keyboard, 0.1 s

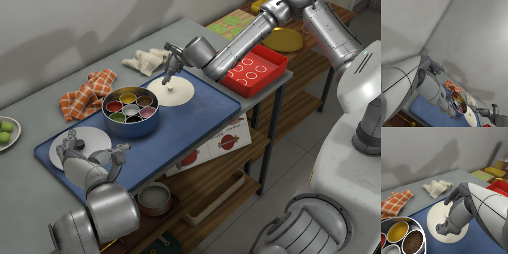R -78 854 1137, -52 85 2, 10 3 99, 38, tips 12 13 134, 16 88 135, 7 47 80, -11 44 71. L -192 640 613, 18 30 94, 98 -1 -19, 104, tips 9 10 133, 25 -112 135, 6 -113 135, -11 -113 131. Base. Camera 966, 1 70 72, 100 -1 0

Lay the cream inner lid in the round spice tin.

R> d5 f11 w10 q1 j4
